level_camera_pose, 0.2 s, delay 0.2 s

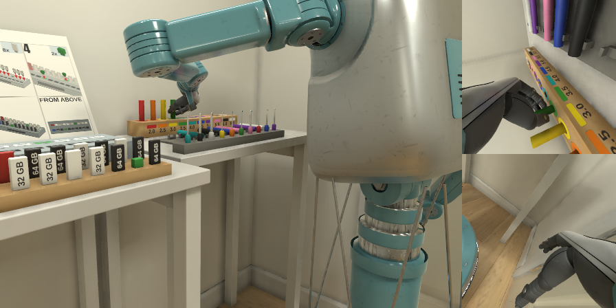R 533 540 1109, 0 100 0, -61 -1 80, 96, tips 15 -12 123, 21 106 124, 4 106 125. L -180 88 1157, -71 55 45, -54 -1 -84, 10, tips 15 -34 125, 23 -60 126, 6 -60 126. Base. Camera 962, 0 19 98, 100 -2 0
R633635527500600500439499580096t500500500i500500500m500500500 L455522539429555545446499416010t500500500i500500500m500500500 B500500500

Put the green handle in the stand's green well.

L455522539429555544446499416012t500501500i500498500m500498500
